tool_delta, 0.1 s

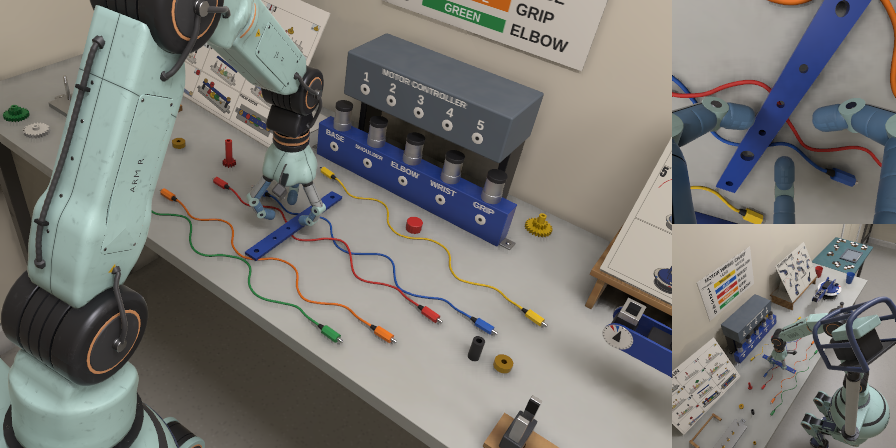R -27 699 864, 1 100 0, -79 1 61, 50, tips 0 -34 135, 28 17 134, -28 17 134. Base. Camera 729, 5 64 77, 100 -8 0

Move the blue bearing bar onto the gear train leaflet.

R499500519500500500501t500500499i500500500m500500500 B500500500
